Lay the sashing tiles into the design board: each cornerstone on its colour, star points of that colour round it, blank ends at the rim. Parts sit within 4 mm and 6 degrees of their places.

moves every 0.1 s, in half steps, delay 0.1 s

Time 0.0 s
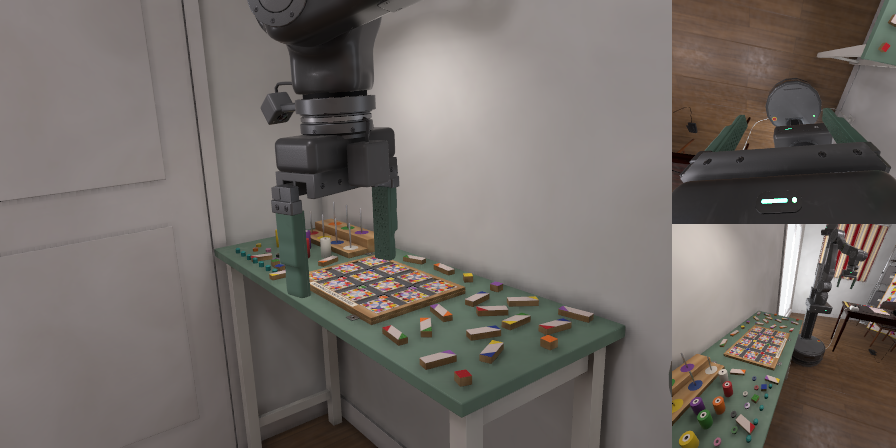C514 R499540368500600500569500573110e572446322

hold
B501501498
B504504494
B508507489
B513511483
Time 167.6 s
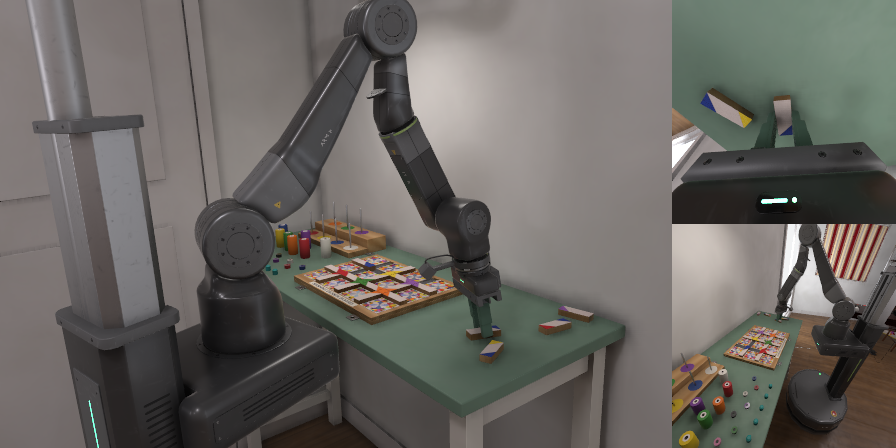C514 R565616487517599503481500598021e520473489

R493486512500508500500
R488476528498520499500
R479462551498538499500
R472452574498556499500
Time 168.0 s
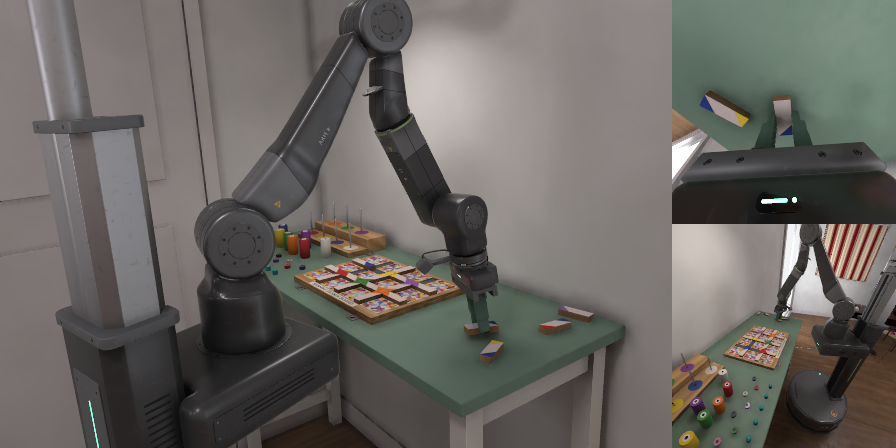C514 R563613491517599501492501600021e514470493

R466460594497568501500
R462476603497578501500
R460490611499586502500
R458496619499590502500
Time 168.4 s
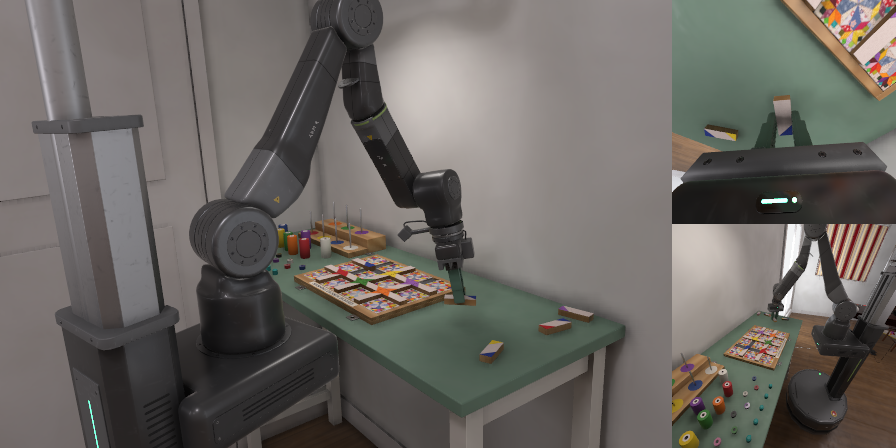C514 R556606512515598490543503590021e504468506

R456498625498594503500
R456500625500596504500
R455500624501596503500
R455500624501594503500
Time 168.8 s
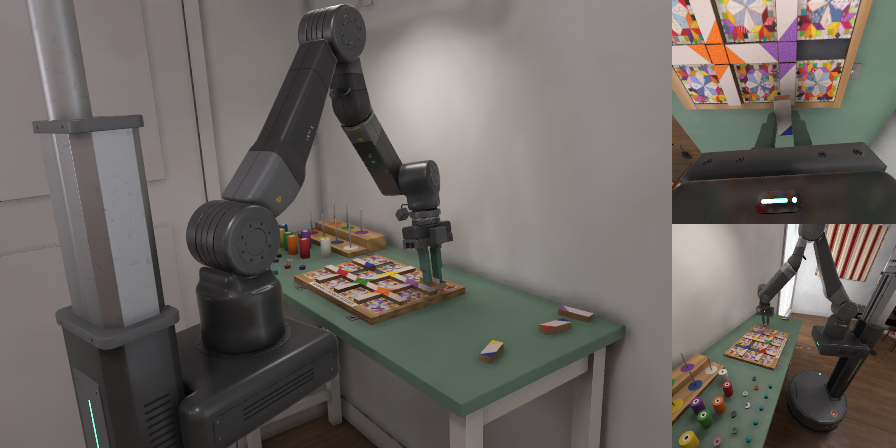C514 R546606539503598482591505541021e499474521

R456500625501594505500
R457500623501596505500
R457500623502596504500
R457500623505594503500
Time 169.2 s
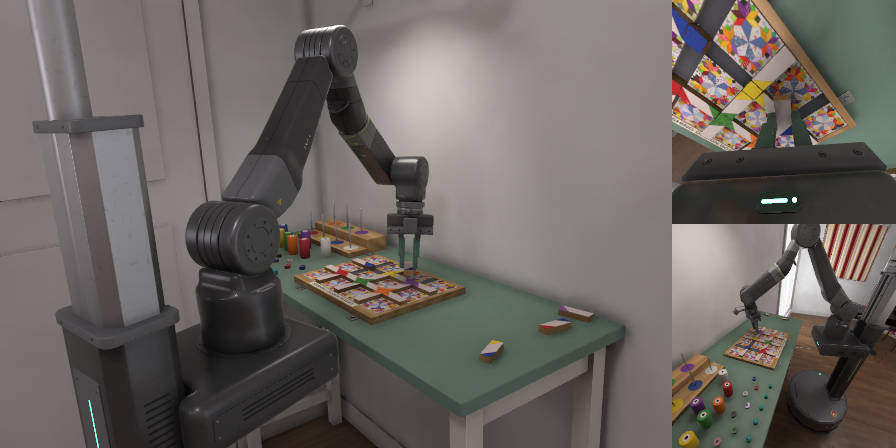C514 R535606569487598486593507464021e496482532

R461504614505588503500
R468510597505576503500
R478510573503558502500
R487508546503538502500
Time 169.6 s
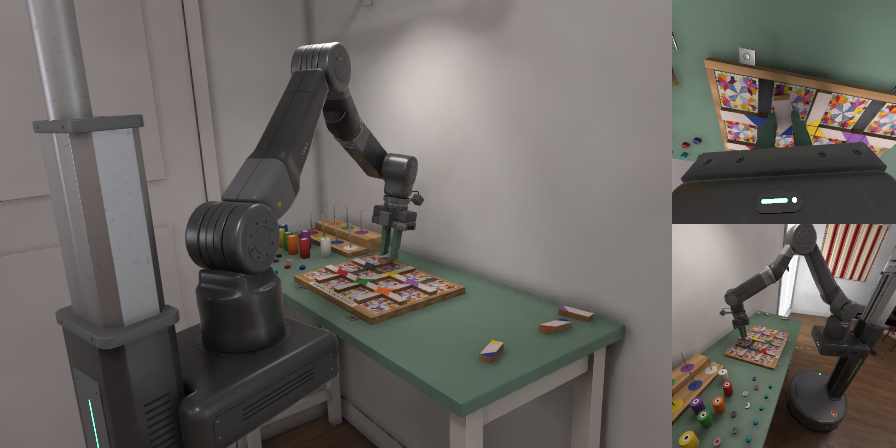C514 R528607589481598496563509423021e493488540

R493504524502520501500
R498500508502508501500
hold
hold
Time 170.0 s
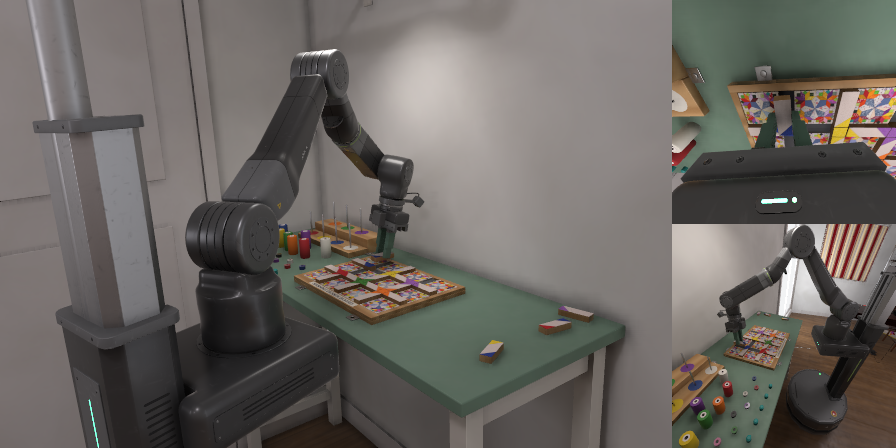C514 R526608594479598500552511415021e493489541

hold
hold
hold
R503498495
hold
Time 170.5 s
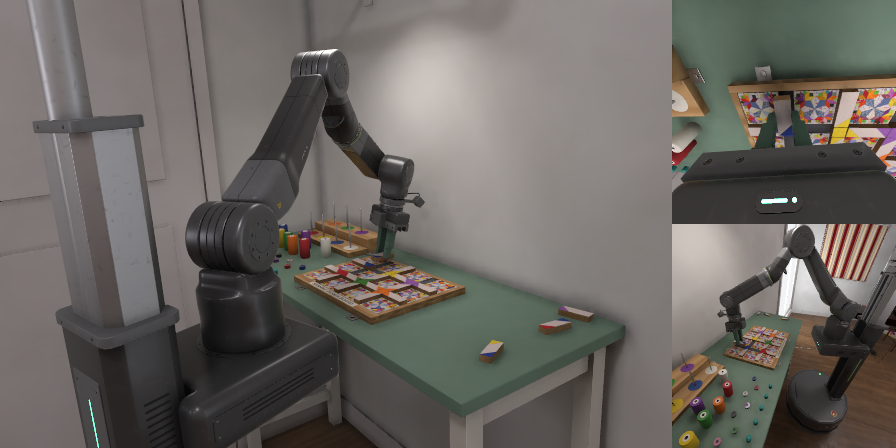C514 R526608593479598500552511415021e493489540

hold
hold
R497508498
R496514495
R496516495
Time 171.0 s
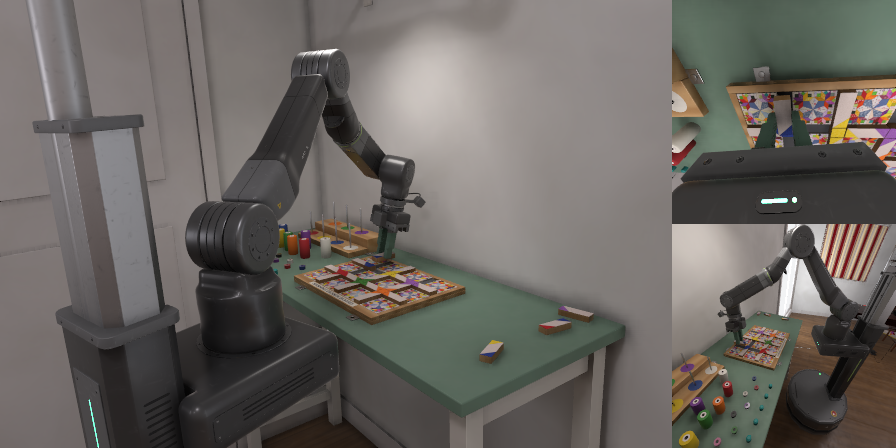C514 R526610593479598500552511415021e493490541

R496512495
R499510495
R500508496499500497500
R501506498491500492500
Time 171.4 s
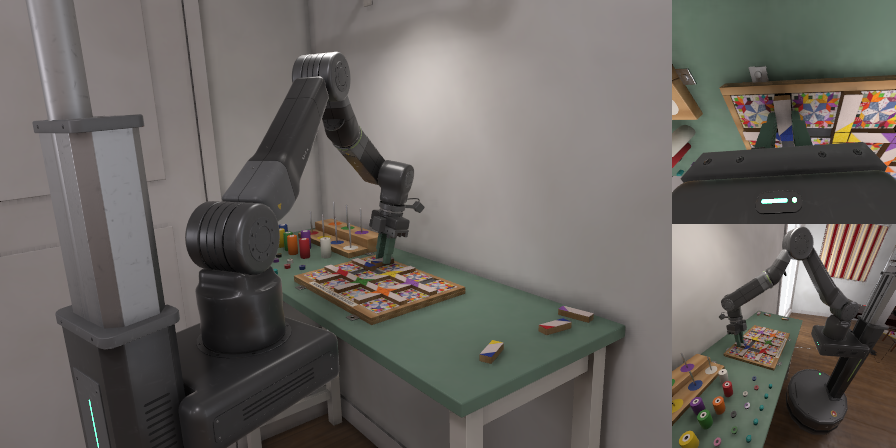C514 R526612592480598500552511415021e493491542

R500506500483500490500
R500504500486500492500
hold
hold
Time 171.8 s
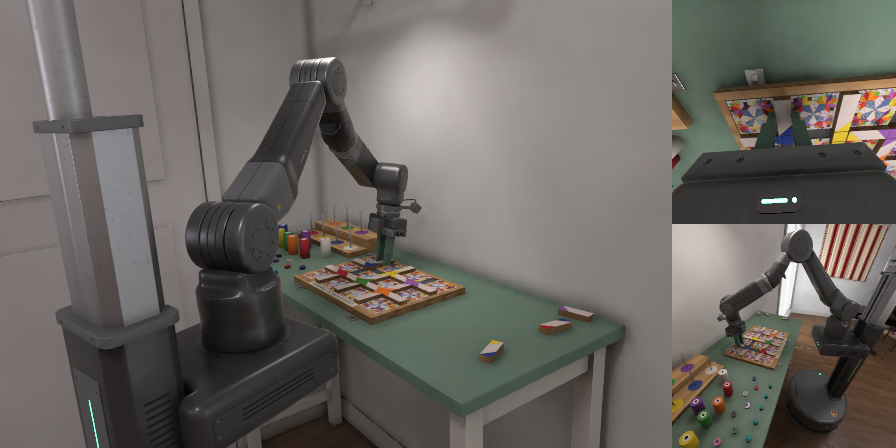C514 R526613593486599491553500415021e491493544

hold
hold
R498500499500500500513
hold
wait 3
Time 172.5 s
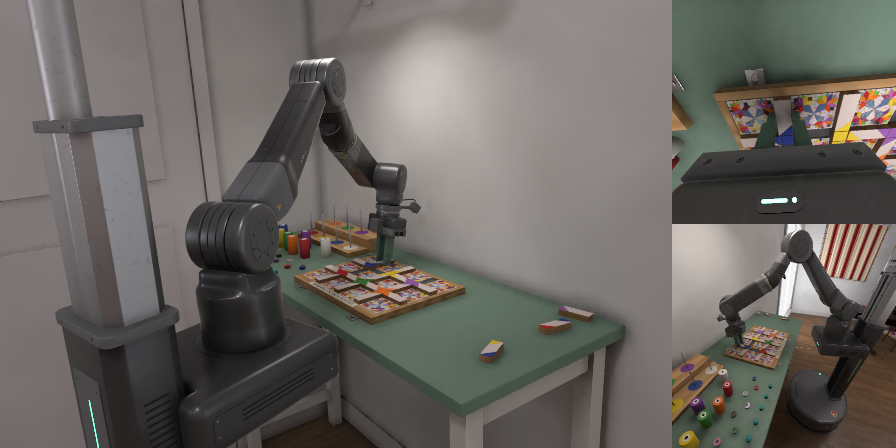C514 R526613593485599491552500415029e491493545

R501498498
R501496498
R501486494
R504476489
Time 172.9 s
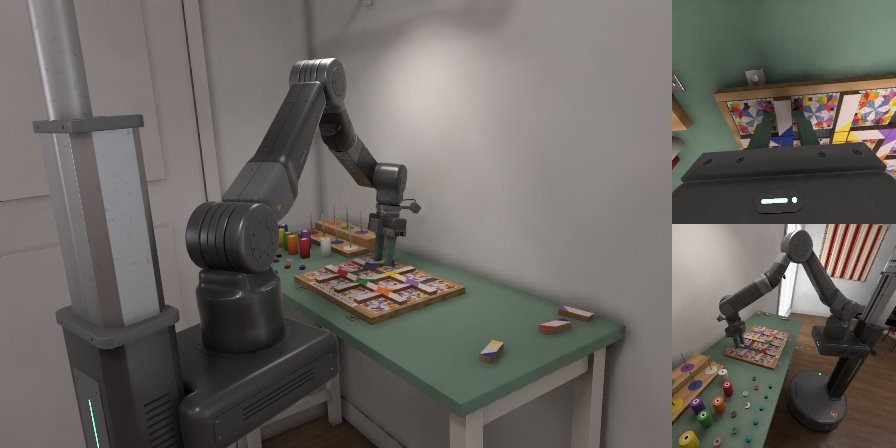C514 R526613593485598491553500415034e491492544

R515472474501502498500
R531476456
R545486431502502497500
R558494413502504497500
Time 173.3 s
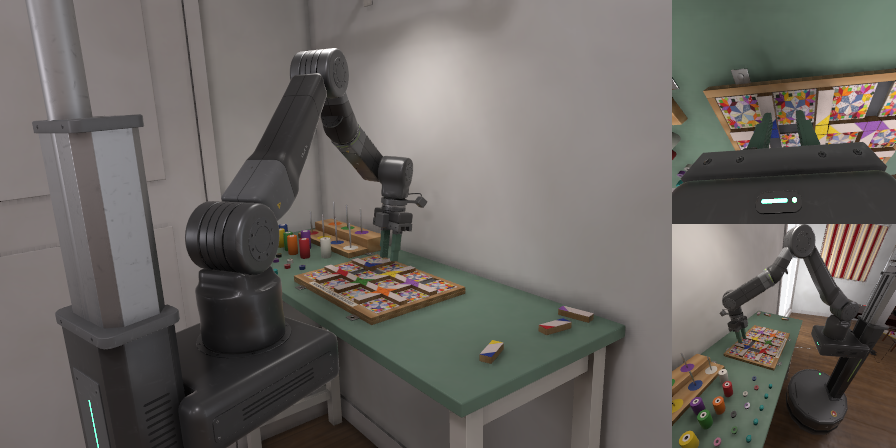C514 R533608584487599492551500414034e494487538

R568498401502504497500
R573498397503504495500
R571498396503506495500
R569498394502506497500
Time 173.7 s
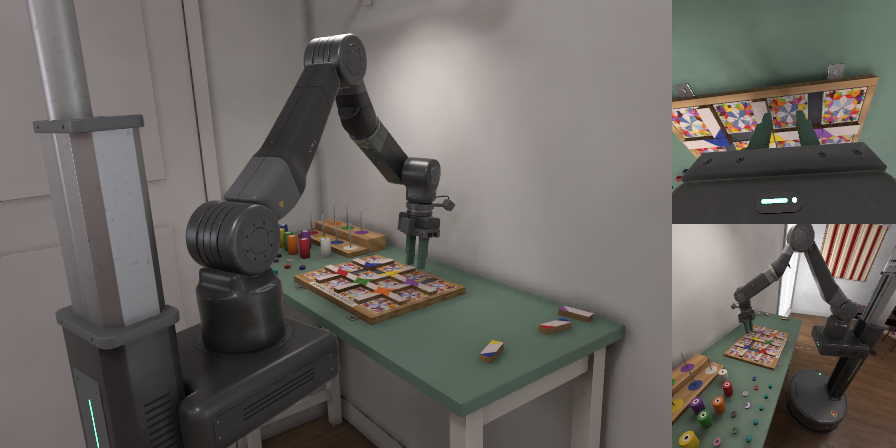C514 R548608562489599495548501412034e503482527

R569500394500504496500
R571498396501504494500
R571498396501504494500
R571498396500504496500
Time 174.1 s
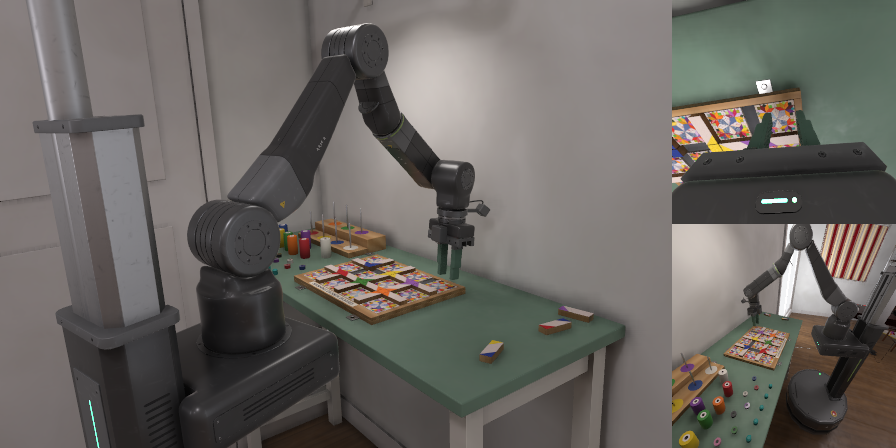C514 R564608540492600497545500411034e513480515

R570500397500506496500
R570500397501506494500
R568498396501504494500
R568498396500504496500
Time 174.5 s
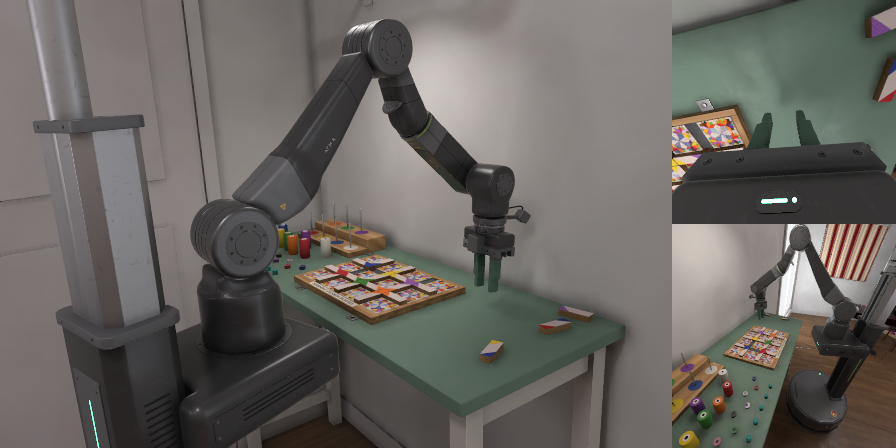C514 R580608518496600498542500409034e522481503

R570500397502504497500
R569502399503504495500
R560508410501504494500
R548512426500504496500
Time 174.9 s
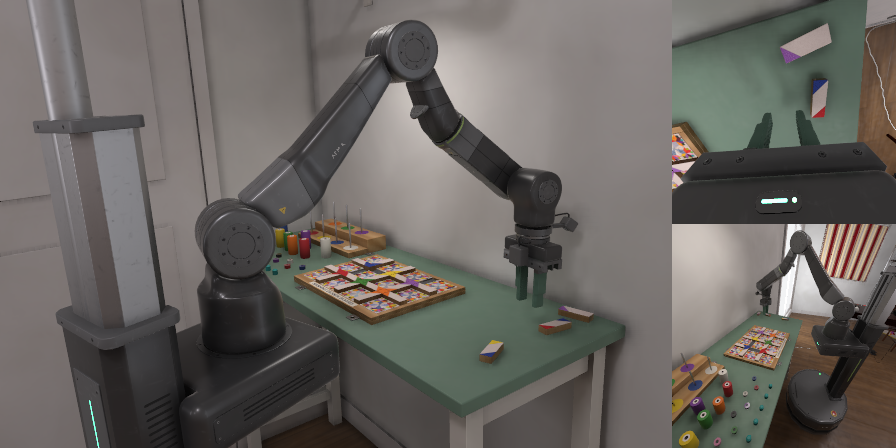C514 R595609496498600500539501408034e531484491

R532510449499504497500
R519506467499502497500
R508500486
hold
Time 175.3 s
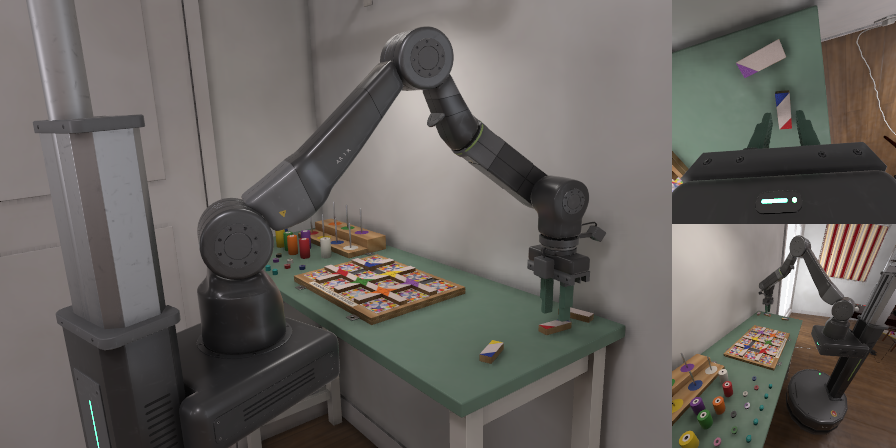C514 R601611489500600500538500407034e535487487

hold
hold
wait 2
R496498502
hold
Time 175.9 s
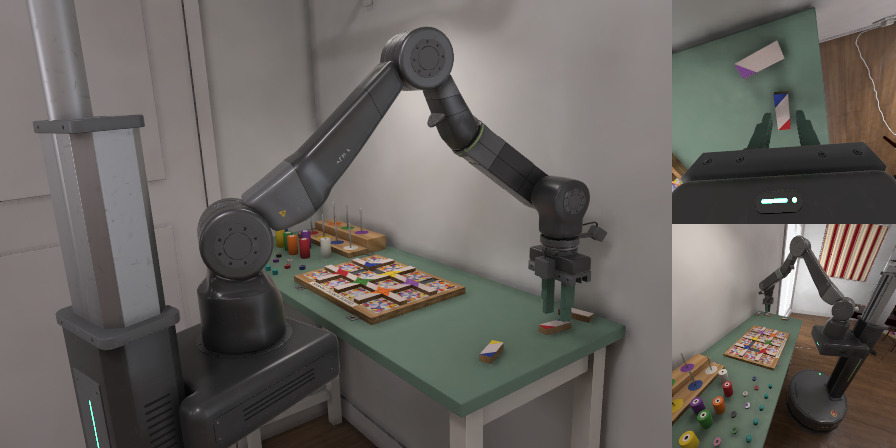C514 R601611489500600500538500407034e535487487

hold
R496498500
hold
hold
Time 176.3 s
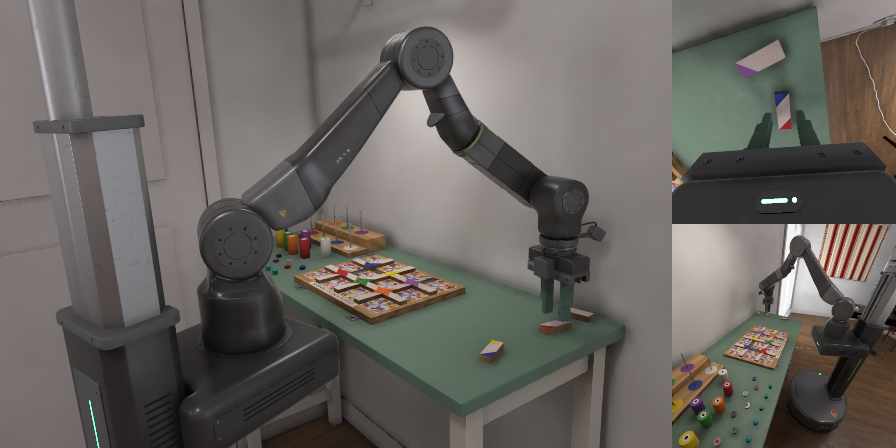C514 R601611489500600500538500407034e535487487

R497518501
R498534499
R498528499
R500510500500500500466
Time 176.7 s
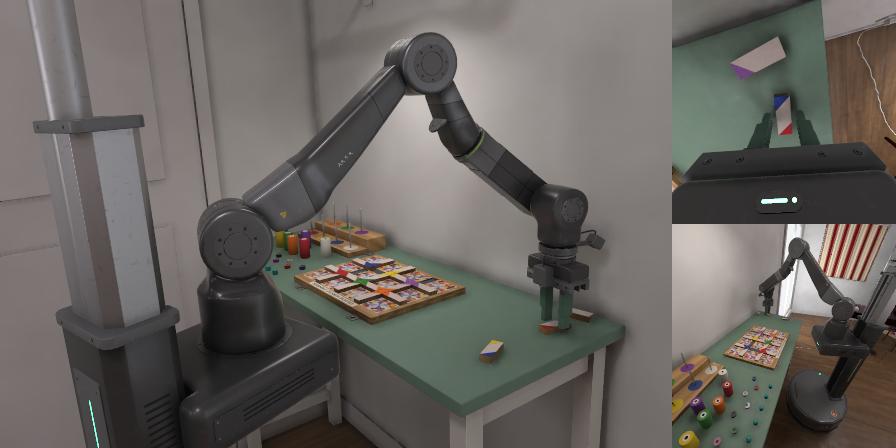C514 R601616489500600500538500407034e537490488

hold
hold
hold
hold
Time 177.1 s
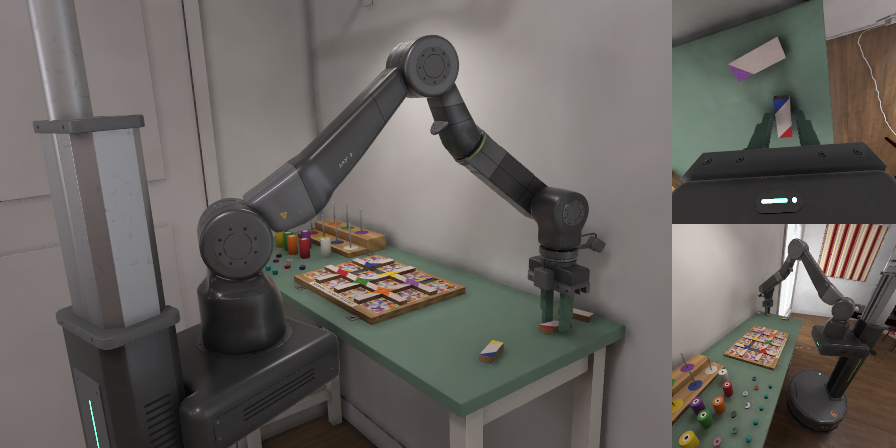C514 R601617489500600500538500407021e537490488

hold
R495496501
R488488509
R479474520
R462458538501498498500
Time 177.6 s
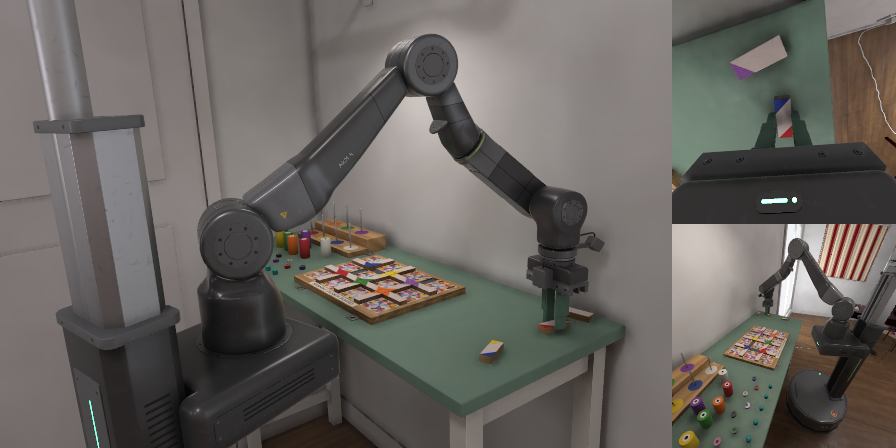C514 R599615490500600500538500407021e535488489

R444448555503496499500
R428458571503496499500
R419476582503496499500
R415490589504496500500
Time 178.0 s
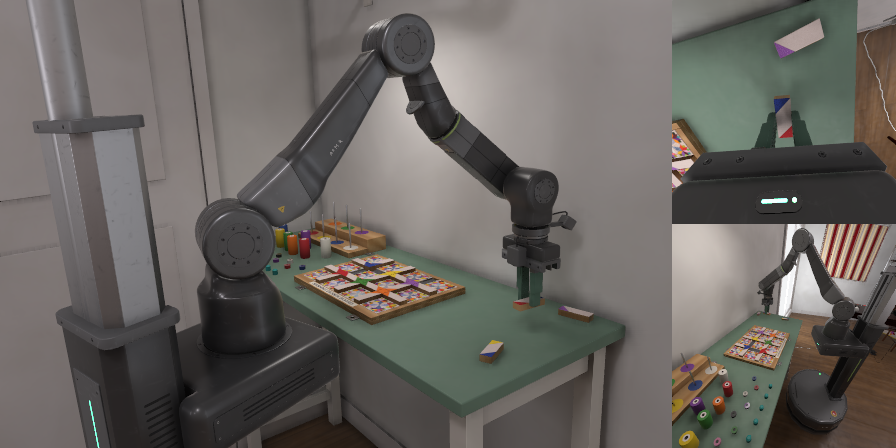C514 R586606503501600502540501408021e523478495

R413494588504496500500
R413498588504496500500
R413498588504496500500
R413498588504496500500
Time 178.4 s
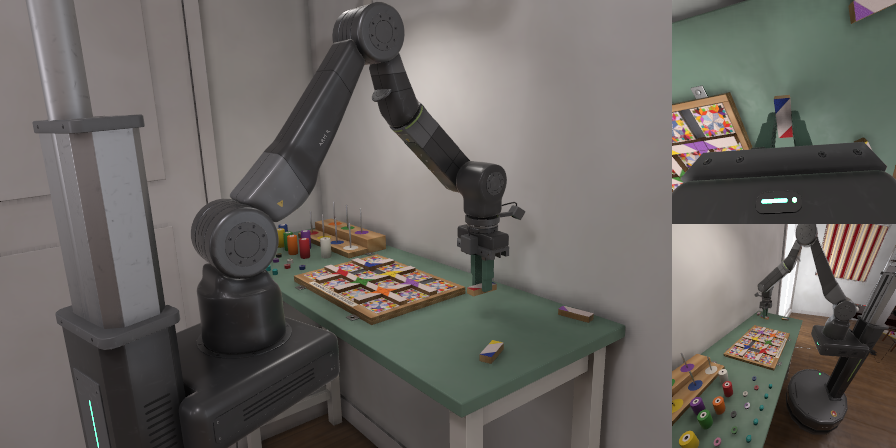C514 R568606522501600504543504410021e512473505

R413498588504494500500
R413498588504494500500
R413498588504496500500
R414500586504496500500
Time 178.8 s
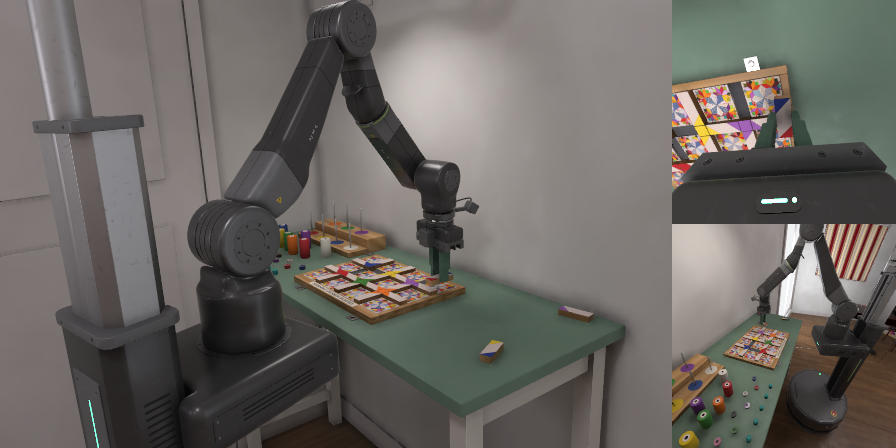C514 R549605541501600507546506411021e500470514

R414500586504496500500
R414498586504496500500
R414498586504496500500
R414500586504494500500
